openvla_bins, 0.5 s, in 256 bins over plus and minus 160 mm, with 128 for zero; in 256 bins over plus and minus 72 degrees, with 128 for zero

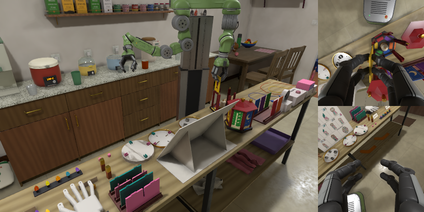R -217 -259 1426, 4 95 -30, -98 9 15, 45, tips 18 -30 147, 18 30 147, -18 30 147, -18 -30 147. L 397 -179 1357, -6 89 44, 98 -4 22, 0, tips 18 6 146, 18 -7 146, -18 -6 146, -18 7 145. Base. Camera 709, 0 -89 -46

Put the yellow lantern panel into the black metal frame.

128 128 128 128 128 128 91 128 128 128 128 128 128 128 128 128 128 128 128 128 173 152 128 128 128 0 128 128 128 128 128 128 128 128 128 128 128 128 128 128 128
